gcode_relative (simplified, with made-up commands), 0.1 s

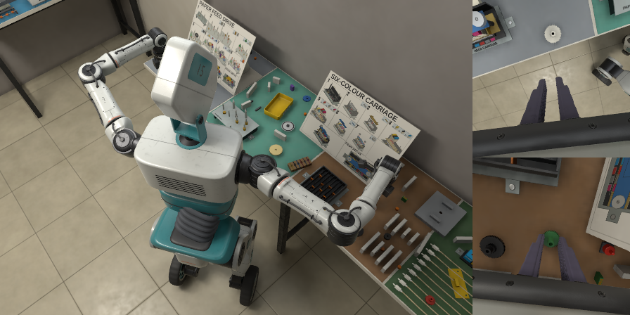R 183 -636 826, 1 0 -100, 84 -55 1, 27. L 500 300 937, 0 0 -100, -69 -73 0, 19. Base. Camera -596 -405 2150, 53 20 -82, 28 -96 -6

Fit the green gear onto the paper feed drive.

T1 G91 G1 X0.0 Y0.0 Z0.0 A0.0 B0.0 C0.0 S0.0
